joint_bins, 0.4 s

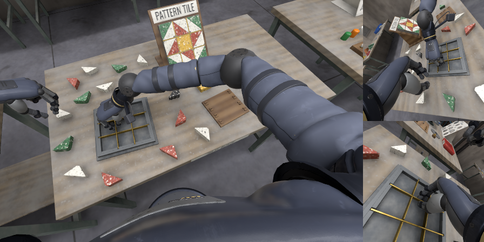R joints 71 4 -101 75 90 -36 -25, 468 164 24, 1 5 -100, 1 100 5, 2, tips 15 38 125, 25 54 126, 7 55 125, -10 42 58, -22 41 52. L joints 72 79 -75 112 106 -56 -34, 460 301 189, 0 0 -100, -50 86 0, 12, tips 16 -34 124, 24 -60 126, 7 -60 125, -10 -40 66, -21 -39 60. Torso joints 776. Base. Camera 113 -15 609, 47 -12 -88, -24 -97 0

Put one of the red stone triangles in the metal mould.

128 128 128 128 128 128 128 29 128 126 128 128 132 128 128 131 128 128 128 129 128 128 130 128 128 128 128 128 128 128 31 128 128 128 128 128 128 128 128 128 128 128 128 128 128 128 128 128 128 128
